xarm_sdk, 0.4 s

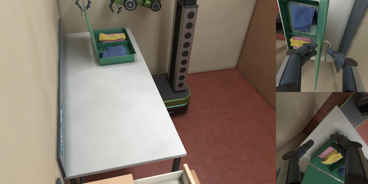R 446 -313 992, 0 0 -100, -75 66 0, 42, tips 0 -31 146, 12 29 147, -12 29 147. L 739 78 1208, -3 0 -100, 100 4 -4, 24, tips 0 21 146, 12 -21 146, -12 -20 146. Base. Camera 773 1980 1953, -18 -74 -65, -97 23 1
right.set_servo_cartesian([446.3, -313.3, 991.8, 179.8, 0.1, -131.1])
right.set_gripper_position(286)
right.move_thumb(0.0, -30.6, 145.7)
right.move_index(11.5, 29.1, 146.8)
right.move_middle(-11.5, 28.7, 146.6)
left.set_servo_cartesian([738.6, 78.3, 1207.5, -178.0, 0.1, 92.4])
left.set_gripper_position(164)
left.move_thumb(0.0, 20.9, 145.5)
left.move_index(11.5, -20.5, 146.5)
left.move_middle(-11.5, -20.4, 146.5)
base.move(0.0, 0.0, 0.0)

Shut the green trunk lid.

right.set_servo_cartesian([446.3, -313.3, 991.8, 179.8, 0.2, -131.1])
right.set_gripper_position(288)
right.move_thumb(0.0, -31.1, 145.6)
right.move_index(11.5, 29.3, 146.8)
right.move_middle(-11.5, 28.8, 146.5)
left.set_servo_cartesian([735.8, 115.8, 1202.6, -177.9, 0.1, 93.9])
left.set_gripper_position(152)
left.move_thumb(0.0, 20.0, 145.5)
left.move_index(11.5, -20.0, 146.5)
left.move_middle(-11.5, -19.8, 146.5)
base.move(0.1, 0.0, 0.0)
